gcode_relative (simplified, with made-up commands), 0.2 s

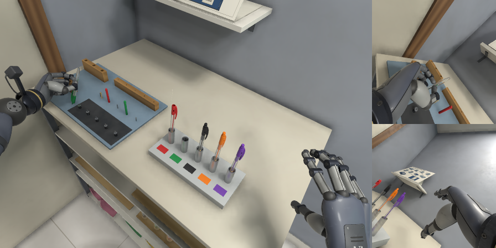R 542 -254 180, 67 61 -42, 32 28 91, 96, tips 15 -12 123, 21 106 124, 4 106 125, -13 107 122, -28 104 102. L 495 441 90, 92 -29 -25, -29 -96 3, 0, tips 17 -35 106, 19 -54 108, 7 -45 64, -10 -42 57, -22 -41 52. Base. Camera 214 -182 553, 58 38 -72, 61 -79 8

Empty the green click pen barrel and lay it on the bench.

T2 G91 G1 X6.3 Y-1.7 Z-3.4 A1.8 B5.6 C-0.1 S0.0
T2 M100 (ring) -0.9 -1.6 -0.5
